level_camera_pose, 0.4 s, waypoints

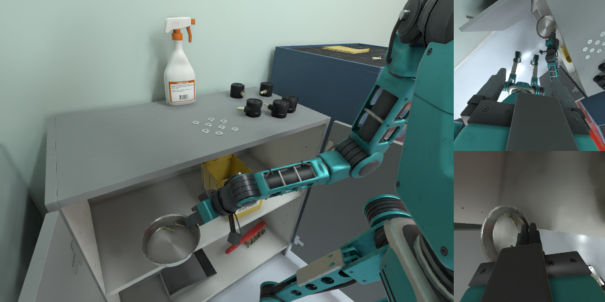R -75 502 418, -64 75 18, 60 33 73, 6. L -22 -29 241, 0 100 0, 21 0 98, 94. Camera 642, 3 53 84, 100 -5 0
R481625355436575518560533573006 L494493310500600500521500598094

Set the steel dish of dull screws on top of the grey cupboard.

R487594338434575507547534582000 L495493310
